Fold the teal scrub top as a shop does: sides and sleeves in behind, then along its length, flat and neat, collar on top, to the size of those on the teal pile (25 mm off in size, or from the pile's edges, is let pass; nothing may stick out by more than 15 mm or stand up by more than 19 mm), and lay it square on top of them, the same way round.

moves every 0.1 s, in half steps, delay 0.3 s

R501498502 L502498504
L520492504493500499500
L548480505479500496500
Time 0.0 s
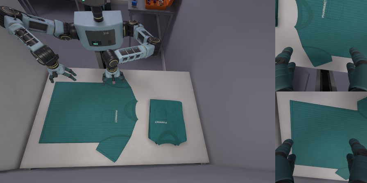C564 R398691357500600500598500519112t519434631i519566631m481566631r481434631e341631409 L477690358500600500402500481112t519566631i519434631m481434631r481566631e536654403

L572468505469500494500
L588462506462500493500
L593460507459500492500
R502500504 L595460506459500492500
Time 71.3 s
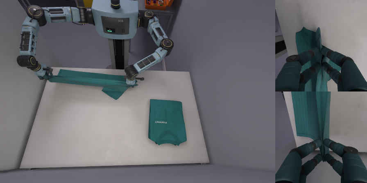C564 R352725378501598520497520402001t518495631i519512632m481514631r481497631e354650442 L505728373500598520497520402000t519507632i519490632m481492632r481508632e559668416

R500524480500502500500e530500458 L501528478500502500500
R501514488 L501518487
R502506495
L502502499
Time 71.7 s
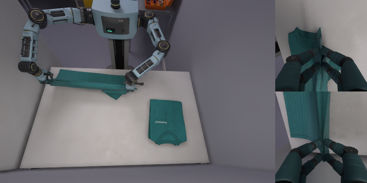C564 R352731373501598521497521402001t518495631i519512632m481514631r481497631e359649434 L505734368500598521497521402000t519507632i519490632m481492632r481508632e555671414

hold
hold
hold
hold
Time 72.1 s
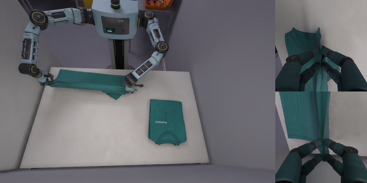C564 R352732372501598520496520402001t518495631i519512632m481514631r481497631e360649433 L505735367501598521496521402000t519507632i519490632m481492632r481508632e553672414

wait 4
R501492508 L502490510
R502484514 L504480518
R503478521500498500500 L504472524498498501500
R502474525 L504466529
R503470527498498501500 L502462534498498501500
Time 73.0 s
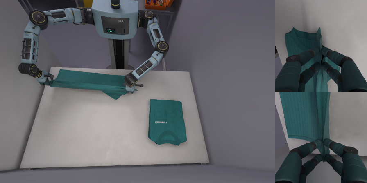C564 R352731373501598520496520402001t518495631i519512632m481514631r481497631e359649433 L505734368501598521496521402000t519507632i519490632m481492632r481508632e554671414

R501468528 L504460538
R502466530498498501500 L503456540498498501500
R501464532 L504454542
R504462533498498501500 L504450544497498499500
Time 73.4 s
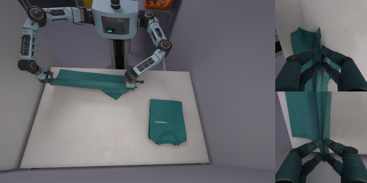C564 R352727377501598519497519402001t518495631i519512632m481514631r481497631e356647439 L505728372500598519497519402000t519507632i519490632m481492632r481508632e559669416

R503460536 L503448547
R503460536498498501500 L504446549497498499500
R504460538 L504444549
R504458538498498501500 L504440549498496501500
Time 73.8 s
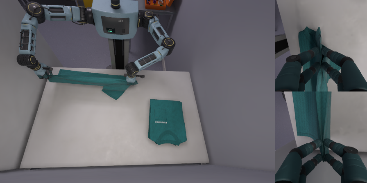C564 R352721381500598518498518402001t518495631i519512632m481514631r481497631e353646446 L505720379500599517498517402000t519507632i519490632m481492632r481508632e564666419

R503456536497496499500 L504438549498496501500
R503454536 L502438549
R503454536498496501500 L503442551497498499500
R503454536498498501500 L504452553498498501500
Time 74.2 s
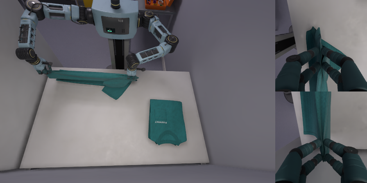C564 R353714387500599516500516401001t518495631i519512632m481514631r481497631e349647454 L505711387500599516500516401000t519507632i519490632m481492632r481508632e569662421

R503458536498496501500 L504462553498496501500
R503462536498496501500 L504472557500496500500
R504466538500496500500 L503480560500494500500
R504472538500496500500 L504488562
